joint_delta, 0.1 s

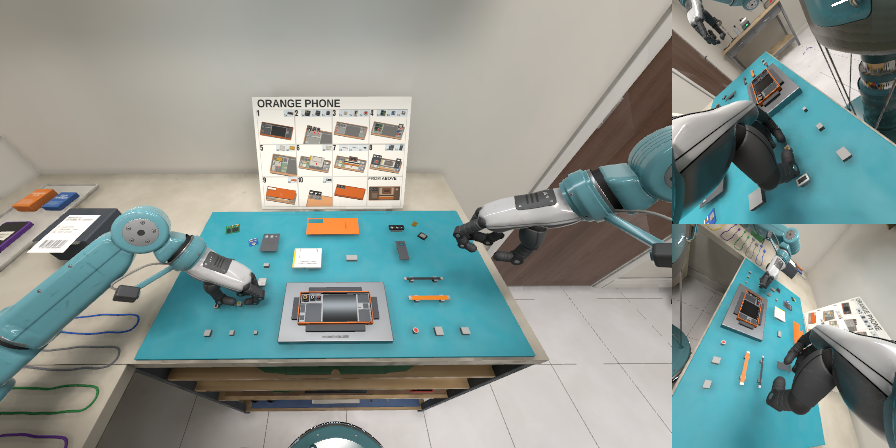R joints 46 65 -18 127 96 -83 -15, 400 -246 151, 0 0 -100, 42 91 0, 13, tips 17 27 106, 17 67 108, 6 43 74. L joints 36 49 -30 117 88 -85 -42, 380 193 12, -9 0 -100, -1 100 0, 6, tips 18 -32 106, 18 -62 108, 6 -43 74. Torso joints 261. Base. Head 0 46. Camera 167 0 467, 70 0 -72, 0 -100 0

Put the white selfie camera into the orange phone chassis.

R500500500500500500500501t500500500i499500500m500500500 L500500500500500500500494t500495500i500505500m500500500
